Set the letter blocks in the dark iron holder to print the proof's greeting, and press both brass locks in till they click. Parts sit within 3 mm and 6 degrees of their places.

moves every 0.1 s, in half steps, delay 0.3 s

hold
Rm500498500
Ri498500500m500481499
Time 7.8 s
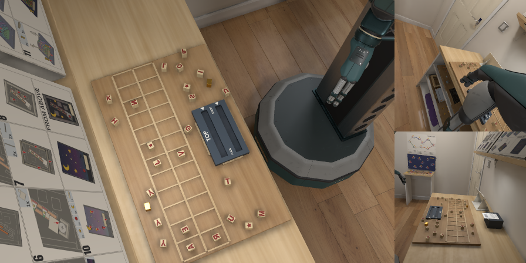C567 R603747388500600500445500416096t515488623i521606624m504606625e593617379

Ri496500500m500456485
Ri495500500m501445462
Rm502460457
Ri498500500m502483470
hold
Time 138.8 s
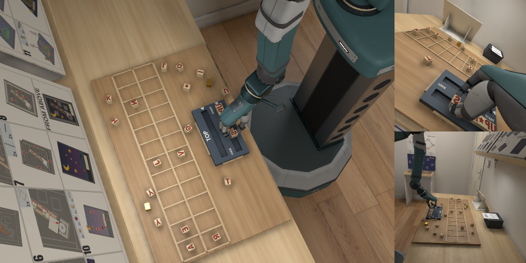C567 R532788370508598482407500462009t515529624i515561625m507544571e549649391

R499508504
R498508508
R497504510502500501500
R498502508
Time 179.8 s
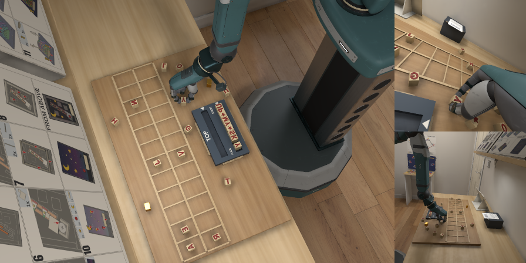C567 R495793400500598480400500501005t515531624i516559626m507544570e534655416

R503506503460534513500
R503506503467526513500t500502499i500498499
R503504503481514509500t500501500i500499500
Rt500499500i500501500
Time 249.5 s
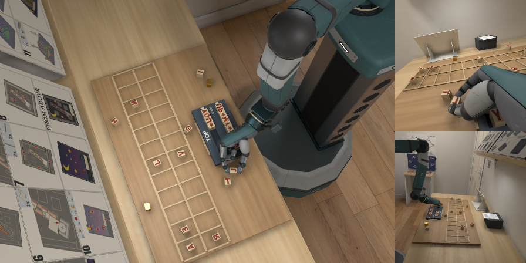C567 R531792344499563422400500501009t516529624i515561625m507544570e550675376

Rt500497500m500499503
Rm500499503
R500496500m500500502
R501478503504498499500m500500502
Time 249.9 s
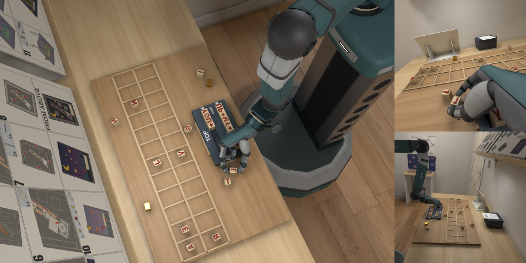C567 R531793343499563422400500501017t516524625i516567625m507544570e550675376

R505462506513496500500
R517470514523490501500
R525488520529486501500
R519498514521488500500
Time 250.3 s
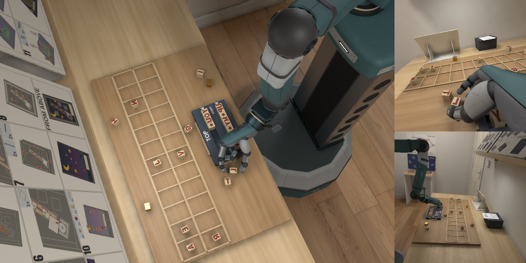C567 R532791344500564423400500500020t515523624i516571625m507543573e551672376

hold
hold
hold
hold
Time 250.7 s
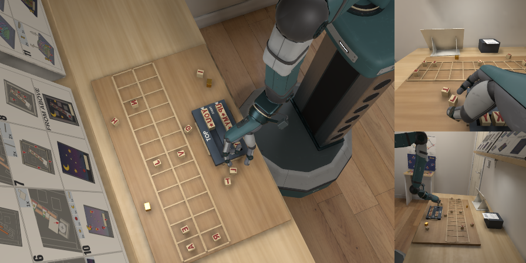C567 R535787347505576435400500492020t515523624i516571625m507543574e553662378

R485504487496502501500
R474510475492504500500
R481516481494504500500
R494518494
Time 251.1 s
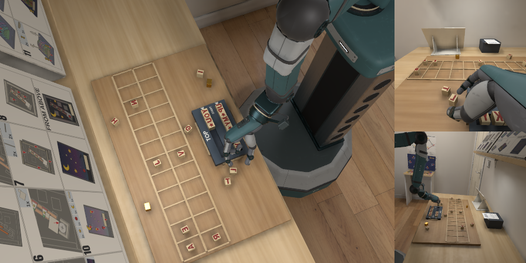C567 R535787347505576435400500492020t515523624i516571625m507543574e553662378

R498518499
R499516502t500505500i500496500
hold
R500502500t500505500i500496500
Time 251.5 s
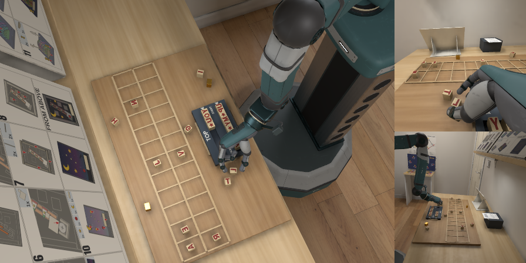C567 R532791343504573432400500494020t515523624i516571625m507543574e552666377

Rt500505500i500496500
Ri500496500
Rt500504500i500495500
Rt500504500i500495500
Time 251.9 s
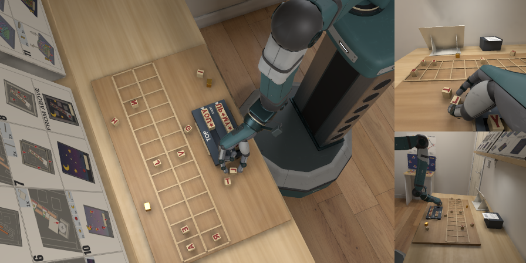C567 R532792344504573432400500494013t516528625i516567625m507543574e551669377

Rt500501500i500499500
Rt500502499i500498499m500500499
Rm500500498
R500502500503500499500t499505499i500496499m500500497
R498500499512494502500
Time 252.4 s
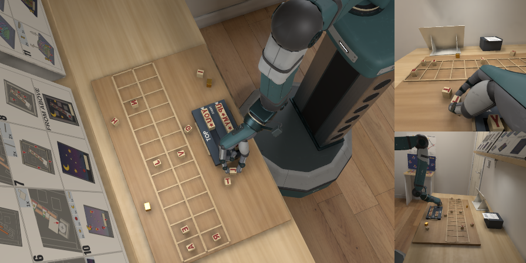C567 R532792344504573432400500494008t516531625i515564626m507543574e551669377

R499498497524486503500
R499496497532478504500
R499498496536474505500
R497498495535470509500
R497498495534466511500
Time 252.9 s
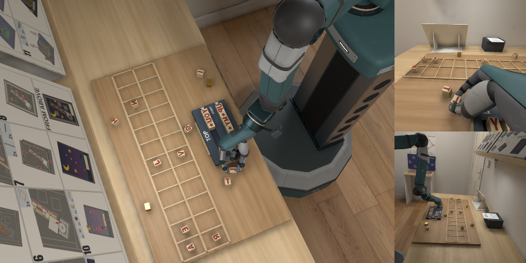C567 R532792344507579439401500489007t515532625i515563625m507543571e552665377

R499496496532466512500
R499498496530464511500
R499500496527464513500
R499500496525464514500
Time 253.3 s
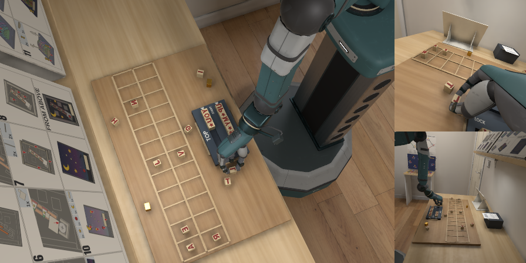C567 R532793344512592463406499467007t515532625i515563625m507543571e554658379

R501498498521466515500
R501496498515472513500
R500480500508486507500
R498462508502498501500
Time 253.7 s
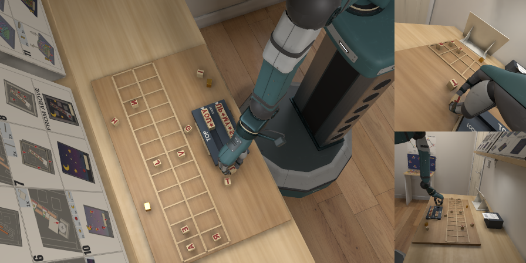C567 R531793344509599486418500443007t515532625i515563625m507543571e556654379

R486454531499510497500
R475458555497518497500t502504499m500500499
R467472573497524497500
R461484584497528497500
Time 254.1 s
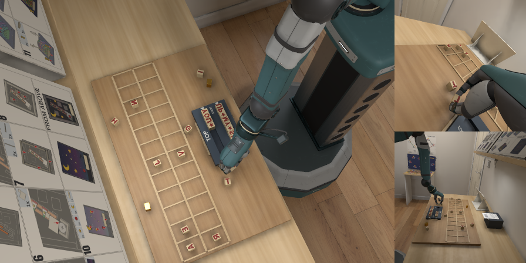C567 R531788345504600494425500434007t515532625i515563625m507543571e558649380

R461498586497528497500
R462506582496526499500
R471512566498522499500
R477514547498516499500
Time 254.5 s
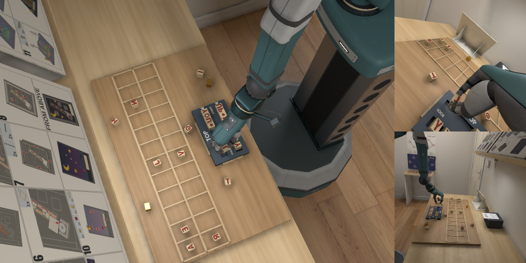C567 R525782359505599491415500447007t516532625i515563625m507543570e554643390

R488510526t499504499
hold
hold
hold
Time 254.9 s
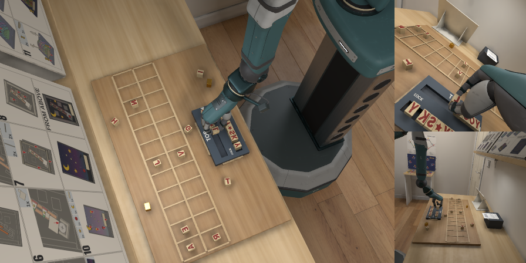C567 R519784372505599488408500461007t516532625i515563625m507543570e548645397

hold
R499500502
R499500502
R499500502
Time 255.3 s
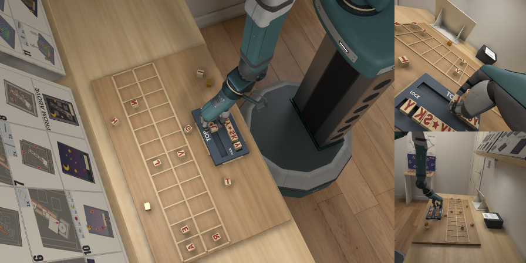C567 R518784373505599488407500462007t515532625i515563626m507543570e547645397

R499500502500500500500
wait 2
R501508496502498501500
R504516493502496501500
R504516495
R503512499
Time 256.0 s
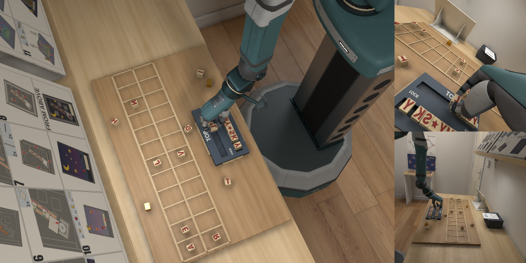C567 R518785374504599488407500462007t515532625i515563626m507543570e547645398

R500510500
R500508500
R500508500
R500508500
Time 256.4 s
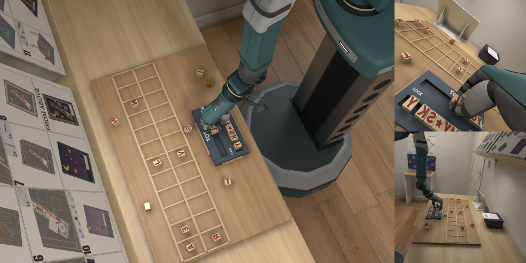C567 R519788373504599489408500461007t515532625i515563626m507543570e546648396

R499508502
R499508504
R498506506502500501500
R495504509
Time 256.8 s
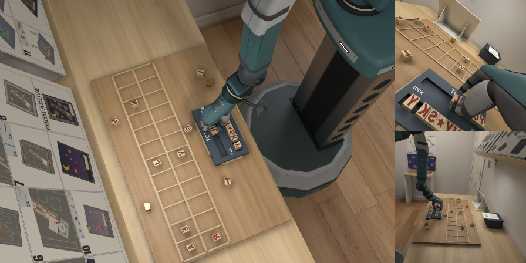C567 R518790373505599489408500461007t515532625i515563626m507543570e545650396

R496502507502500501500
R498500506t500503499i500497499
Rt500501500i500499500
Rt500499500i500501500
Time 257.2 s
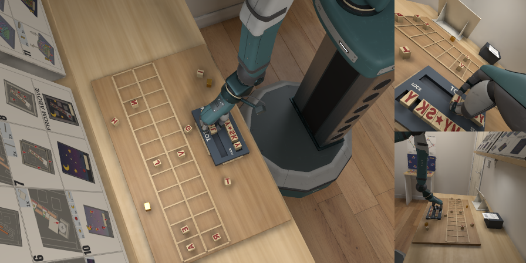C567 R518791374504599490408500461007t515532625i515563626m507543570e544651396

R500500500t500497500i500503500
Rt500495500i500505500
Rt500494500i500506500m500500502
Ri500504500
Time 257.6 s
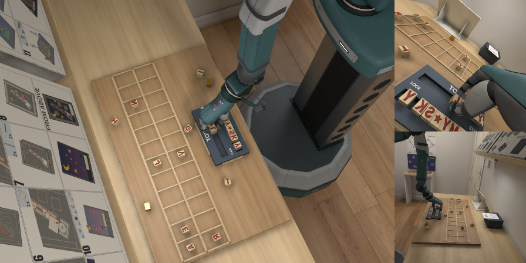C567 R518791375504599490408500461008t515531625i515564626m507543570e544651397

Rm499500502
Ri500499500m499500502
hold
hold
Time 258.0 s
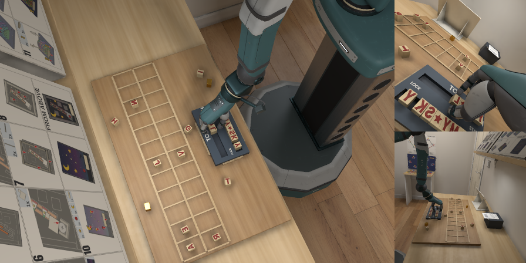C567 R518791375504599490408500460017t515525625i515570626m506543572e544651396

hold
hold
R501500498m500500501
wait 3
R499480510500504500500
R496462526498508499500t501498500i500502500
R492466558496520499500
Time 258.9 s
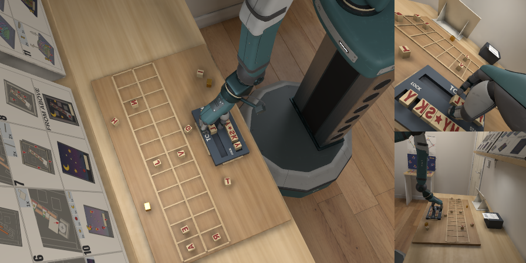C567 R518791374504599490408500460017t515525625i515569626m506543574e544651396

R487482590494530498500t500498500
R484488606494534498500
R484490612494536498500
R483496614494538500500
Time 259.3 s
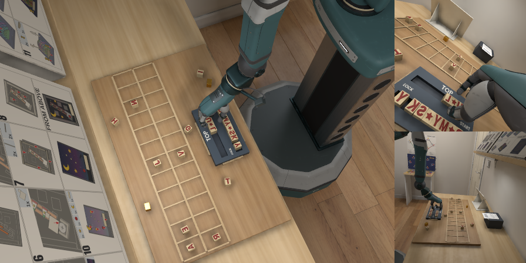C567 R517785380504599489405500467019t515523625i515571626m506543574e544645401

R483504614496540501500
R484510612496538501500
R485514608496538501500
R489516589496530501500
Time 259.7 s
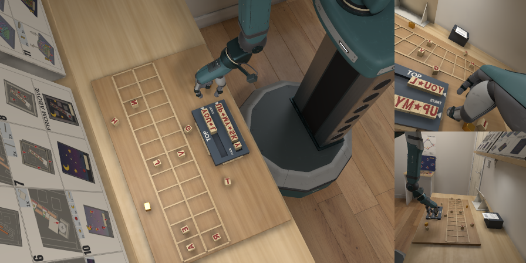C567 R514783403501599483400500494020t515522625i515571626m506543574e539644416

R493516563497520501500
R496510534500510500500
R497504516
hold
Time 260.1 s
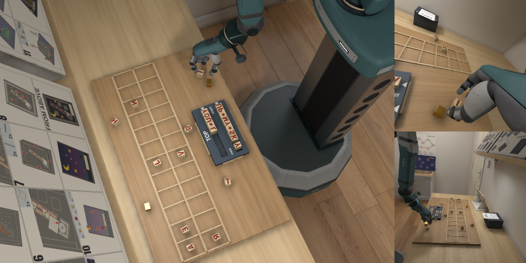C567 R511786423496598479402500520020t515522625i515571626m506543574e535647431

hold
hold
hold
R495504490
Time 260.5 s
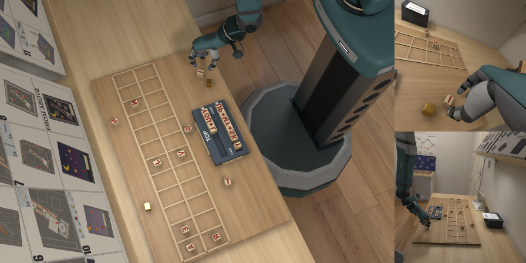C567 R510787428495598480403500525020t515522625i515571626m506543574e534649435

R489508482498496499500
R490514484
R497520495
R500520500
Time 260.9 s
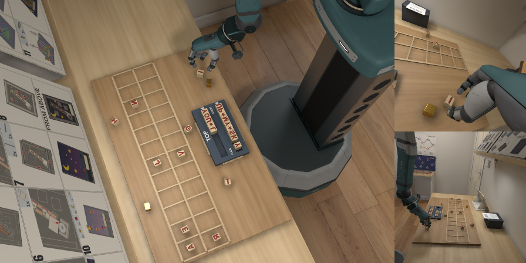C567 R509788427495598479403500524020t515522625i515571626m506543574e534649434

R500516500
R500508500
R500504500
hold
